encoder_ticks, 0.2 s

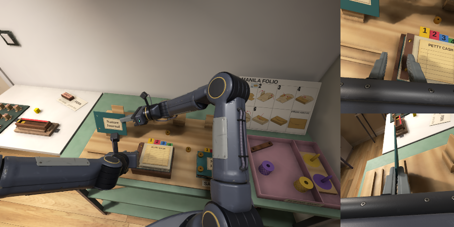R joints 13 50 13 90 72 39 65, 614 -41 146, 42 85 -34, 80 -52 -31, 2. L joints -6 40 34 128 58 -40 111, 434 -27 124, 62 -32 -72, -42 -91 4, 36. Torso joints 497. Base. Camera 47 -34 713, 64 -29 -71, -41 -91 0
2194,2615,2191,3070,2865,2494,2789,2,1982,2498,2431,3508,2713,1591,3315,36,497,0,0,2048

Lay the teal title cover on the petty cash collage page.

2210,2565,2171,3116,2845,2548,2896,0,1976,2424,2403,3485,2975,1653,3149,39,497,0,0,2048
